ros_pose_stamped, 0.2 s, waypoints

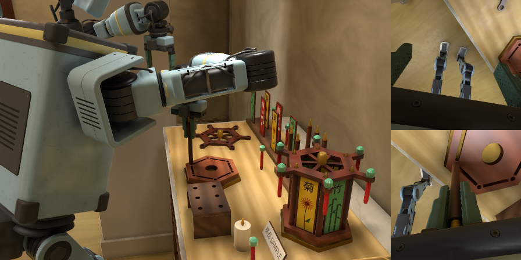R 385 -148 161, -1 -1 -100, 28 -96 0, 14. L 491 87 330, 0 0 -100, 0 -100 0, 110. Base. Camera -462 -937 683, 68 61 -40, 66 -75 -3
right_pose: {position: {x: 0.3853, y: -0.1476, z: 0.1607}, orientation: {x: 0.990, y: 0.141, z: -0.004, w: 0.003}}
right_gripper: {position: 0.0139}
left_pose: {position: {x: 0.4906, y: 0.0873, z: 0.3302}, orientation: {x: 1.000, y: 0.001, z: 0.001, w: 0.000}}
left_gripper: {position: 0.1100}
base: {forward: 0.0000, left: 0.0000, turn_left: 0.000}

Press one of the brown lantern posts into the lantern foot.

right_pose: {position: {x: 0.3854, y: -0.1476, z: 0.1569}, orientation: {x: 0.990, y: 0.141, z: -0.003, w: 0.002}}
right_gripper: {position: 0.0000}
base: {forward: -0.0001, left: 0.0002, turn_left: 0.000}
